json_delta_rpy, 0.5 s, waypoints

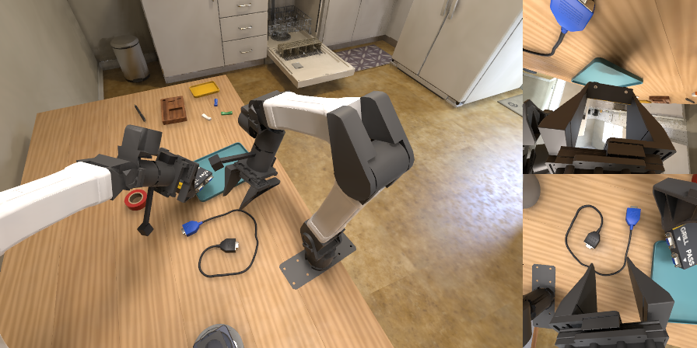R 255 -171 112, -8 46 -89, 96 26 5, 54. L 375 -75 76, 34 -58 -74, 87 50 1, 65. Camera -94 -40 641, 55 -33 -76, -51 -86 0

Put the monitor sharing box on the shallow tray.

{"right": {"rotation": {"roll": 0.0, "pitch": -0.2, "yaw": -0.2}}, "left": {"position": {"x": 47.2, "y": -57.4, "z": -10.0}, "rotation": {"roll": -0.1, "pitch": -0.4, "yaw": -24.4}, "grip": 0.73}}
